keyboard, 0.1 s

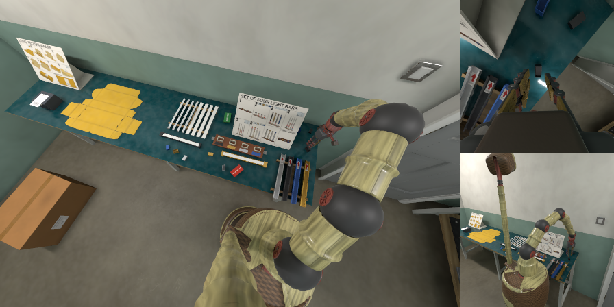R 534 898 454, 0 100 0, 95 0 32, 36. Base. Head 31 66. Camera 1723, 0 92 40, 100 0 0

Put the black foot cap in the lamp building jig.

-
